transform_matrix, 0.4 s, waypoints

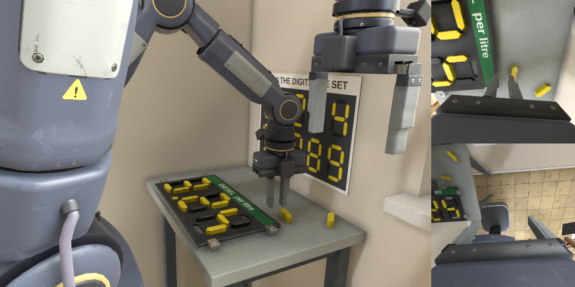R 422 -170 277, 0 0 -100, 0 -100 0, 110. L 529 107 45, 1 1 -100, 98 -20 1, 22. Base. Camera 102 -439 360, 42 87 -25, 90 -44 0
right matrix: 1.000 0.000 -0.001 0.422 0.000 -1.000 0.000 -0.170 -0.001 0.000 -1.000 0.277; gripper: 0.110
left matrix: 0.198 0.980 0.008 0.529 0.980 -0.198 0.010 0.107 0.012 0.006 -1.000 0.045; gripper: 0.022
base: 0.000 0.000 0.000

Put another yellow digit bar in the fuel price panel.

left matrix: 0.235 0.972 -0.001 0.557 0.972 -0.235 0.002 0.102 0.001 -0.001 -1.000 0.031
